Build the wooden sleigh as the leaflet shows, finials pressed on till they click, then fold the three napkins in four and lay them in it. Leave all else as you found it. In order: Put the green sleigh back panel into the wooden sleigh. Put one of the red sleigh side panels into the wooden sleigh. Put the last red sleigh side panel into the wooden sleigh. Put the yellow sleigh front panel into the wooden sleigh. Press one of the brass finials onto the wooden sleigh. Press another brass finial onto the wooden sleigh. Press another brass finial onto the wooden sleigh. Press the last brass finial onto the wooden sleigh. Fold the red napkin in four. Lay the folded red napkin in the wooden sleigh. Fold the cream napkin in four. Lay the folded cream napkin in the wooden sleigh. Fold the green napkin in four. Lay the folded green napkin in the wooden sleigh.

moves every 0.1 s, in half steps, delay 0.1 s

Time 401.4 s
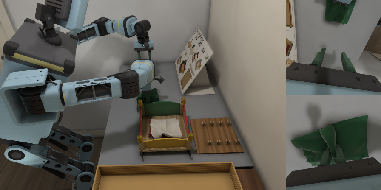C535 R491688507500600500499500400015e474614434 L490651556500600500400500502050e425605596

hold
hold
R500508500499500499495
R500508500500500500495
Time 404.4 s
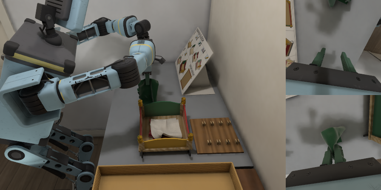C535 R492659506500600500499500400008e474598431 L491651556500600500400500502050e425605596

hold
hold
hold
hold
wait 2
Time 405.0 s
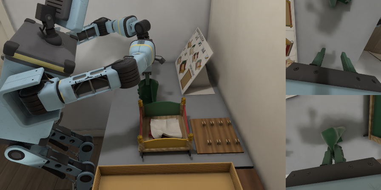C535 R492659506500600500499500400008e474598431 L491651556500600500400500502050e425605596

hold
hold
hold
hold
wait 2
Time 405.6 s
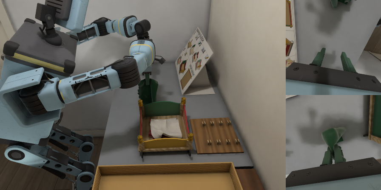C535 R492659506500600500499500400008e474598431 L491651556500600500400500502050e425605596

R501492499
R504480496
R506468491
R507458490
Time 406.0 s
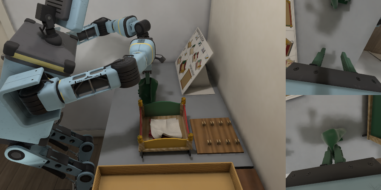C535 R493655505500600500499500400008e474596430 L491651556500600500400500502050e425605596

R508452489
R510450487
R511452483
R511452480
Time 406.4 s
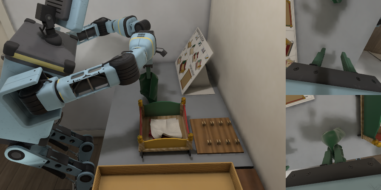C535 R495645502500600500499500400008e474591428 L491651556500600500400500502050e425605596

R512454476500502500500
R514456472e497472477
R515462467
R516466463
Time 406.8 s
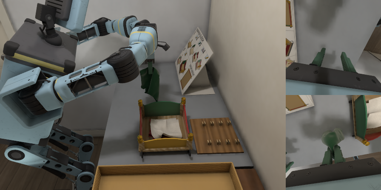C535 R498635496500600500498500400008e473586423 L491651556500600500400500502050e425605597

R519470460
R518472459
R516476457
R518476456
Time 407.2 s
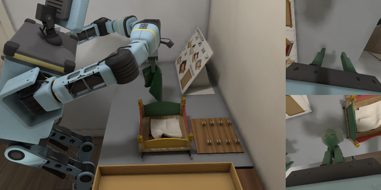C535 R502629487500600500498500400008e474584416 L491651556500600500400500502050e425605597

R518478456
R516478455
R515482453501500499500
R515484453
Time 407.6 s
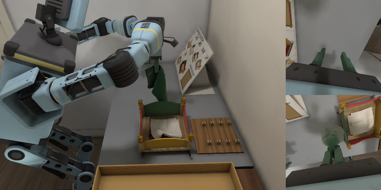C535 R505625478500600501498501400008e473582408 L491651556500600500400500502050e425605597

R513488452503500500500
R509490450506500500500
R508496449507500501500e492500445
R506502450507500501500
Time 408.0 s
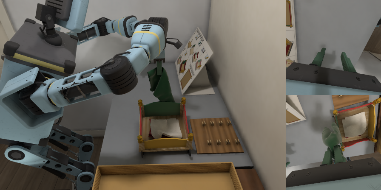C535 R508623467500600504498504400008e472583397 L491651556500600500400500502050e425605597

R505506452508500500500
R504512450511500500500
R504518453514500500500
R502526458516500501500
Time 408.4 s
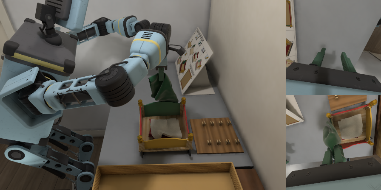C535 R509625457501599512498513401008e470586384 L490651556500600500400500502050e425605597

R501530465517500500500
R500530469517500500500 L500500500
R501524476513500498500
R501518484508500500500
